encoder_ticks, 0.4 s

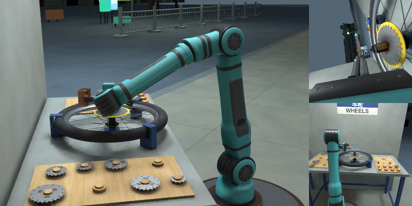R joints -8 5 111 -75 106 30, 614 -133 201, -23 -97 -9, 2 9 -100, 2. Camera 884 1357 601, -29 -92 -28, -95 30 0
1959,2105,3316,1190,3258,2385,2

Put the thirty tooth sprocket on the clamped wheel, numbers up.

1966,2147,3321,1225,3288,2446,0
